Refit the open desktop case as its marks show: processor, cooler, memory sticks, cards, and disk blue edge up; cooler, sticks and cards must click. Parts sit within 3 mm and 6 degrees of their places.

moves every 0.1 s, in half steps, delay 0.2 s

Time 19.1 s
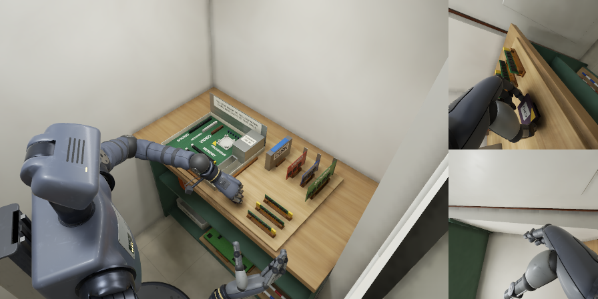C546 R523687347518432571598505480096t515488623i521606624m504606625r487607622l472604602e425755291 L510764443535588531430502571029t515485624i516426625m506456571r490460563l479461557e405725476

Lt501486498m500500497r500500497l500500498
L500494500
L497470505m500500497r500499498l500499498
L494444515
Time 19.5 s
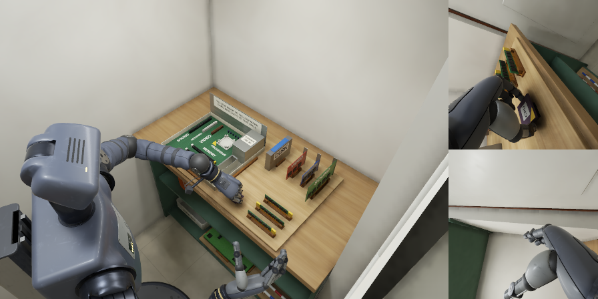C546 R523687347518432571598505480096t515488623i521606624m504606625r487607622l472604602e425755291 L510764443535588531430502571028t515484624i515425625m506456567r490460559l479461554e405725476

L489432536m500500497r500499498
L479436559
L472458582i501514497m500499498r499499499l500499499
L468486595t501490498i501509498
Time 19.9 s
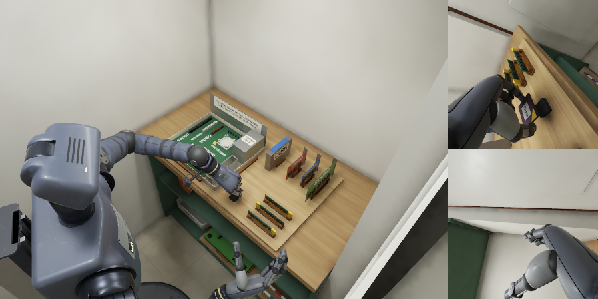C546 R523687347518432571598505480096t515488623i521606624m504606625r487607622l472604602e425755291 L508753449535588532430502571026t515483624i515427625m506456564r490459557l479460552e402717481

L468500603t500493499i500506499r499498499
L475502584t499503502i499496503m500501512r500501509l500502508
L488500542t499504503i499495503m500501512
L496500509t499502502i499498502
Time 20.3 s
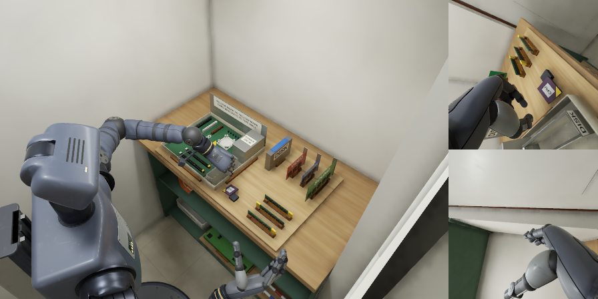C546 R523687347518432571598505480096t515488623i521606624m504606625r487607622l472604602e425755291 L502749469535588532430502571004t516467622i517442623m506455563r490458556l478459552e391706485

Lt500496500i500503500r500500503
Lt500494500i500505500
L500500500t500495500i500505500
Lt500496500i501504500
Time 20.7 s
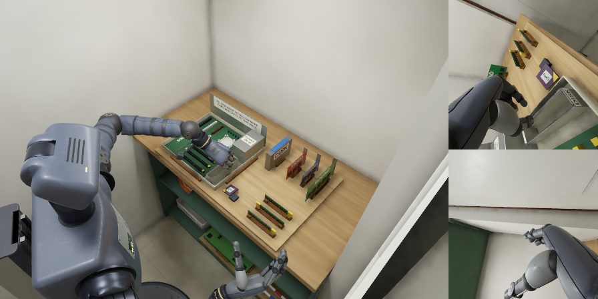C546 R523687347518432571598505480096t515488623i521606624m504606625r487607622l472604602e425755291 L501749472535588531430502571007t515469624i516439625m506456574r490460566l478461559e391705486

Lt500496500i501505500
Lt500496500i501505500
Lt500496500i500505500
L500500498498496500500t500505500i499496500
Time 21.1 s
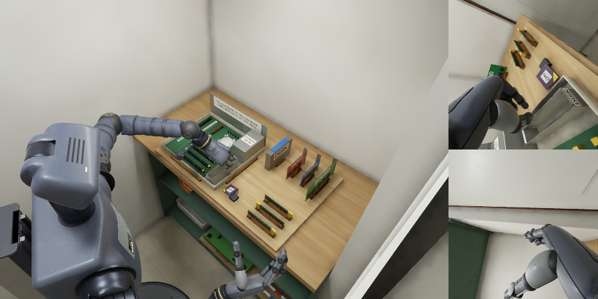C546 R523687347518432571598505480096t515488623i521606624m504606625r487607622l472604602e425755291 L501749472535588531430502571000t515464624i516444626m506456574r490460566l478461559e391705486

L502500492494484501500t500515500i499483500
L504498484489468501500t500523500i499474500
L507498479485458502500t500525500i499472500
L507498479483454502500
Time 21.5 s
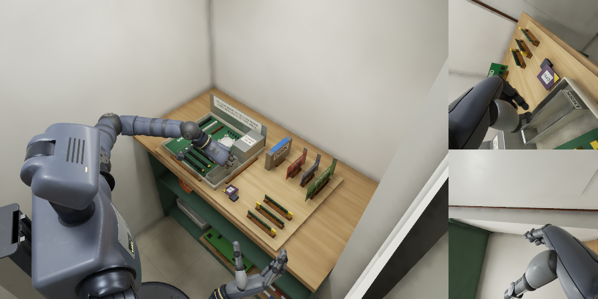C546 R523687347518432571598505480096t515488623i521606624m504606625r487607622l472604602e425755291 L501749471532589531424504565009t515471625i516438626m506456574r490460566l478461559e391707485

L509498480483452502500
L507500479483450502500
L507498479481450502500
L507498479481450502500t500501500
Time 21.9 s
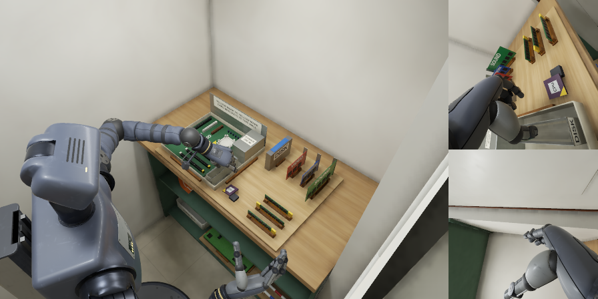C546 R523687347518432571598505480096t515488623i521606624m504606625r487607622l472604602e425755291 L502749467520594529407509535041t515492624i515414626m506456574r490460566l478461559e395714482

L508498477483450502500
L507500479483452502500
L507500479483452502500
L507500479483452502500
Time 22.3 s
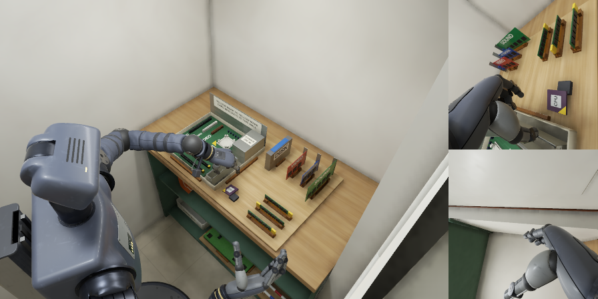C546 R523687347518432571598505480096t515488623i521606624m504606625r487607622l472604602e425755291 L503749462509597521401510497043t515493624i515414626m506456574r490460566l478461559e402723477

L507500479483450502500
L507502479483450502500
L505504481483452502500
L504510483485456502500
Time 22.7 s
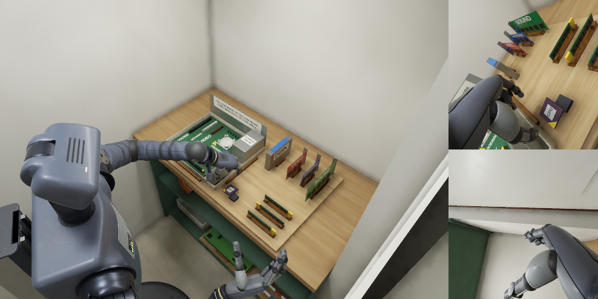C546 R523687347518432571598505480096t515488623i521606624m504606625r487607622l472604602e425755291 L504749457503599510408506461043t515493624i515414626m506456574r490460566l478461559e411731470

L503520486489468503500
L502526490493480502500
L501520496496490501500
hold
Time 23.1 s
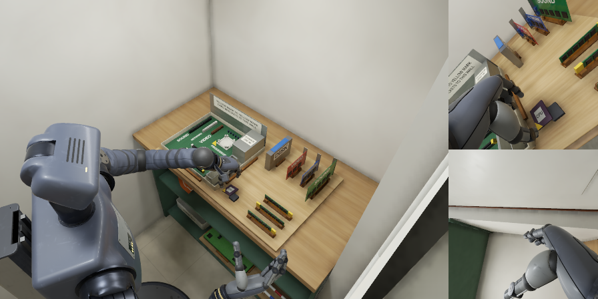C546 R523687347518432571598505480096t515488623i521606624m504606625r487607622l472604602e425755291 L505753453499600500423500436043t515493624i515414626m506456574r490460566l478461559e417736464

hold
L500502500
L500520500502500499500
L502538500
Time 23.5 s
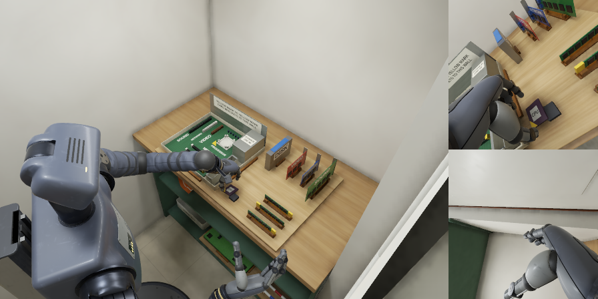C546 R523687347518432571598505480096t515488623i521606624m504606625r487607622l472604602e425755291 L505754453499600499425499434043t515493624i515414626m506456574r490460566l478461559e417736464

L502542500
L502534500502500499500
L500530500
L498524500
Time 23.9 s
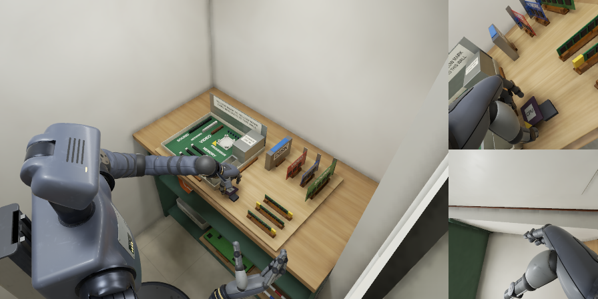C546 R523687347518432571598505480096t515488623i521606624m504606625r487607622l472604602e425755291 L506762453500600500425500434043t515493624i515414626m506456574r490460566l478461559e414738462

L498514500
hold
hold
Lt500496500i500503500
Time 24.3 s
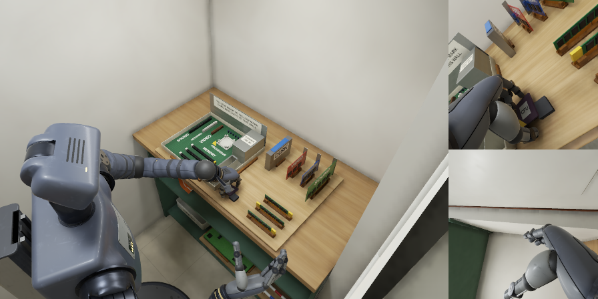C546 R523687347518432571598505480096t515488623i521606624m504606625r487607622l472604602e425755291 L506766453500600501425501434042t515493624i515415626m506456574r490460566l478461559e413739461

hold
Lt500496500i500503500
Lt500496500i500504500
Lt500496500i500504500
Li500504500
Lt500496500i500505500
Lt500496500i500505500
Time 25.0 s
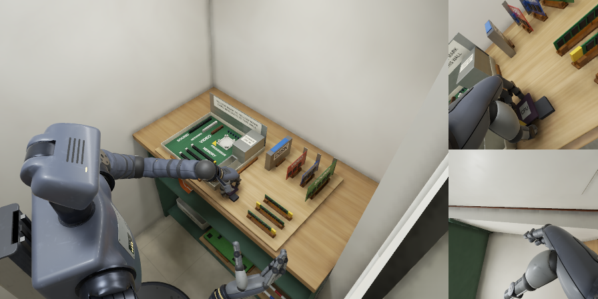C546 R523687347518432571598505480096t515488623i521606624m504606625r487607622l472604602e425755291 L506766453500600501425501434034t515487624i515420626m506456574r490460566l478461559e413739461

Lt500496500i500506500
Lt500500499i500502500
Lt501495500i501506499m500500499r500500499l501500499
Lt501490499i501511498m500500497r500500497l501500497
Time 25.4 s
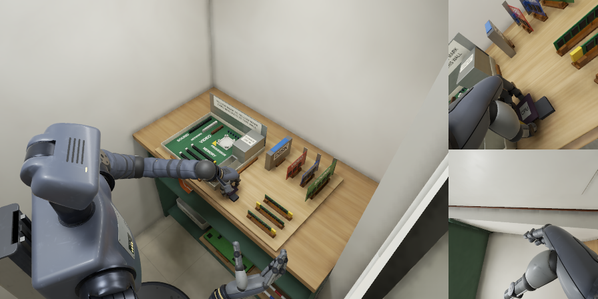C546 R523687347518432571598505480096t515488623i521606624m504606625r487607622l472604602e425755291 L506765453500600501425501434030t515485624i515424626m506456574r490460566l478461559e413739461

Lt501486498i502513497
Li501512498m500500497r500500497
Lt500485498i501513498m500500497r500500497l501499497
Lm500500497
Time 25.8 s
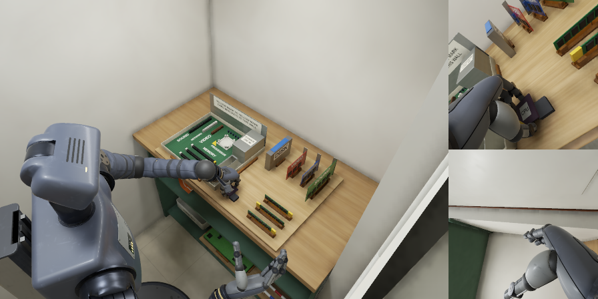C546 R523687347518432571598505480096t515488623i521606624m504606625r487607622l472604602e425755291 L506766453500600501425501434028t515484624i516426625m506456571r490460563l479461557e413739461

Lt501490499i501509498m500500497r500500497
L500498500t501490498i501508498m500500497r500499497l500500498
L500492500t501489498m500500497l500500498
L500482500t500488497i500506499m500500497r500499497l500500498
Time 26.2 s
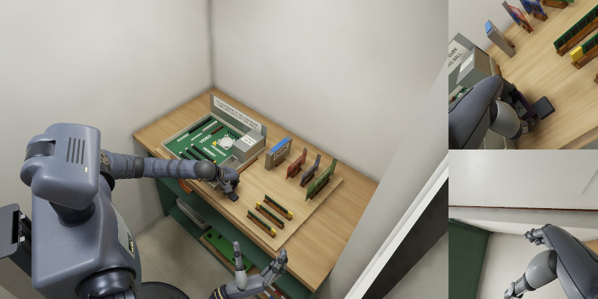C546 R523687347518432571598505480096t515488623i521606624m504606625r487607622l472604602e425755291 L506765453500600501425501434015t516477624i516437623m506456568r490460560l479460554e413739461

L500472500m500500497l500499498
L500464500m500500497r500499498
L500458500
L500458500
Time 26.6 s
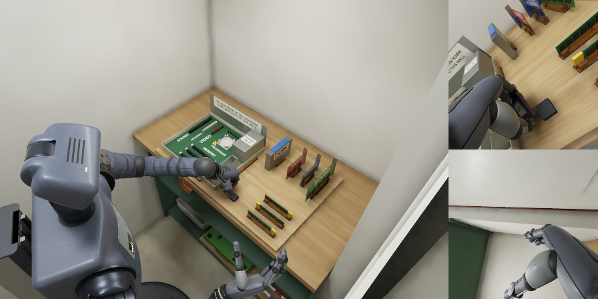C546 R523687347518432571598505480096t515488623i521606624m504606625r487607622l472604602e425755291 L506760453500600501425501434015t516476624i516438623m507456565r490459557l479459551e414738462

L500472498m500499499r499498499l500499500
hold
L500500500
hold
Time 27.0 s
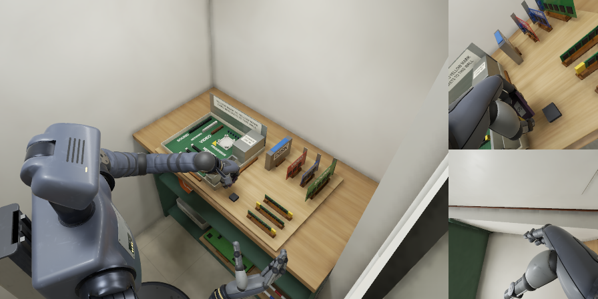C546 R523687347518432571598505480096t515488623i521606624m504606625r487607622l472604602e425755291 L506754453500600501425501434015t516476624i516438624m507455563r490457556l478458551e417737463

B501500500
B510500500
B524500500
B537500499
B540500499
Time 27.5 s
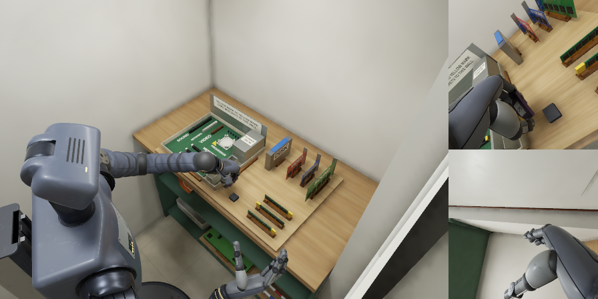C546 R524686348517431571598505480096t515488623i521606624m504606625r487607622l472604602e430755293 L507754454501600501425501434015t516476624i516438624m507455563r490457556l478458551e421737465

B533500499
B517500500
hold
hold
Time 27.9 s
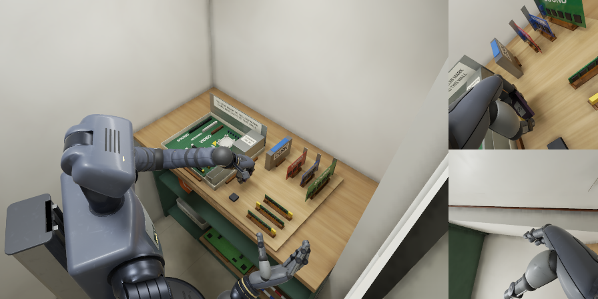C546 R540688355518432571598506480096t515488623i521606624m504606625r487607622l472604602e442755298 L523755460500600501425500434015t516476624i516438624m507455563r490457556l478458551e433737470

hold
hold
Lt501487497
hold
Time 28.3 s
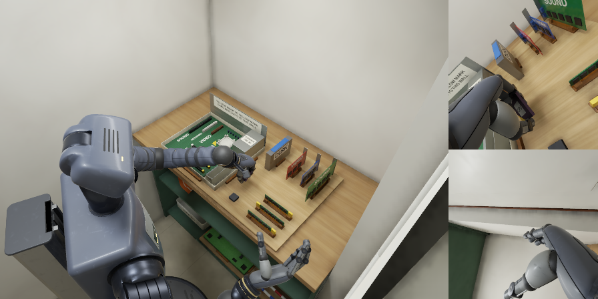C546 R538687354518432571598505480096t515488623i521606624m504606625r487607622l472604602e441755298 L522754460500600501425501434015t516476624i516438624m507455563r490457556l478458551e433737470

hold
L500502498511512505500
L504508499522524510500
L506512499528532511500
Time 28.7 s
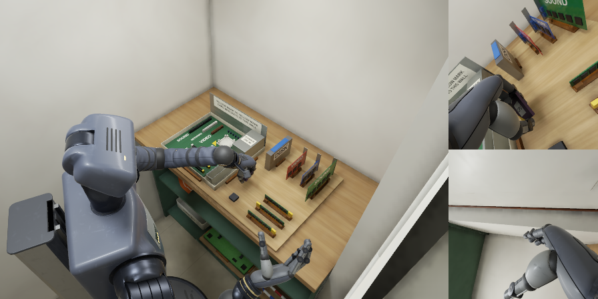C546 R539687354518432571598505480096t515488623i521606624m504606625r487607622l472604602e442755298 L522754460500600502424501435015t516476624i516438624m507455563r490457556l478458551e433736470

L507510498530536512500
L505510497532538512500
L505512497534538512500
L505514497534536512500
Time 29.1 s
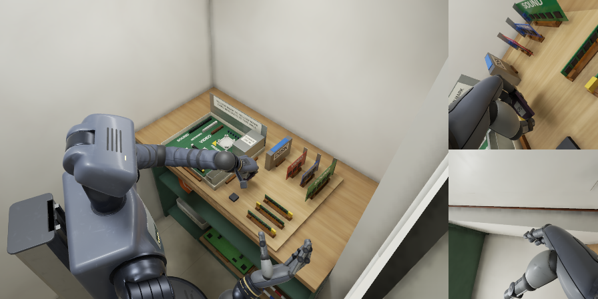C546 R539687354518432571598505480096t515488623i521606624m504606625r487607622l472604602e442755298 L523757460494597524410506456015t516476624i516438624m507455563r490457556l478458551e434733473

L505514497532536512500i500504500
L503516497532536512500
L502520499530534512500
L502524499521526507500
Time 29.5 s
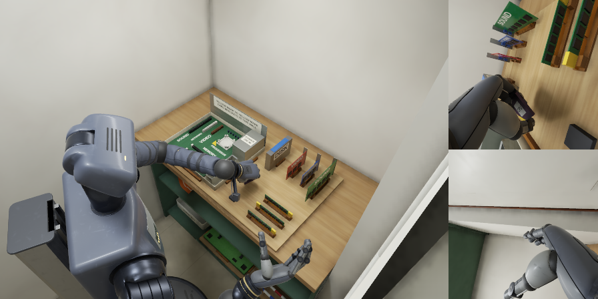C546 R539687354518432571598505480096t515488623i521606624m504606625r487607622l472604602e441755298 L524759461495587549402504483015t516476624i516437624m507455563r490457556l478458551e434731476

L502526500512516503500
L500524500
L498518500502502500500t500491498i501505499
L499510498t500497500i500502500
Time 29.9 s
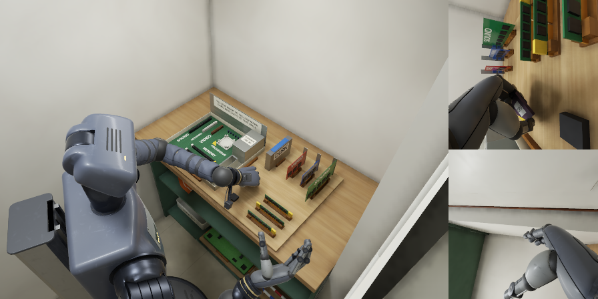C546 R539687354518432571598505480096t515488623i521606624m504606625r487607622l472604602e442755298 L525764461500579561400501500016t516476624i516436625m507454563r490457556l478458551e433730476

Lt500501500i500499500
L500502500t501502500i500498500
Lt501503500i500497500
Lt501504500i500495500
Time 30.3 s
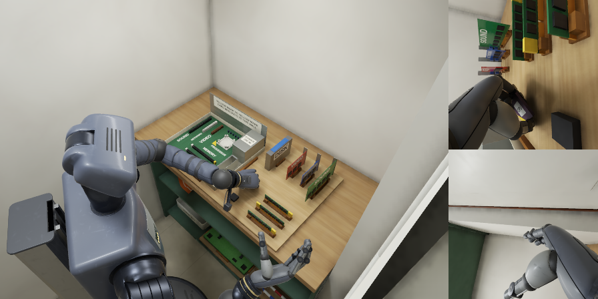C546 R539687354518432571598505480096t515488623i521606624m504606625r487607622l472604602e441755298 L524766461501579561400500501018t515478624i516435625m507455563r490457556l478458551e433731476

Lt500513500i499483500m500502504r500502504l501502503
Lt500521500i499475500m500501506r500501503l500501503
Lt501521499i500475499m500500506r500502507l501502505
Lt501516499m500500506r500501504l500501503
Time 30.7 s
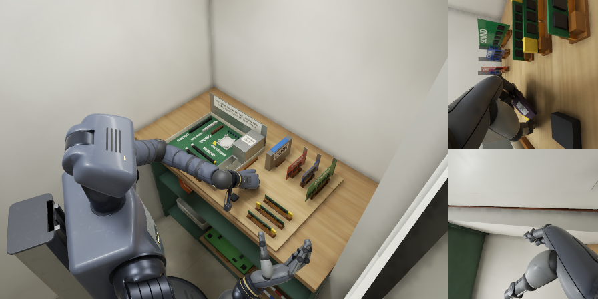C546 R539687354518432571598505480096t515488623i521606624m504606625r487607622l472604602e441755298 L524766461501579561400500501030t515485624i515425625m507456565r490458558l478459553e433731476

Lt501509499i500500501m500501505r500500504l500500502
Lt501503500i500506501m500501504r500500502l500500502
Lt500494501r500500502
Lt500490501i500505500r500500502
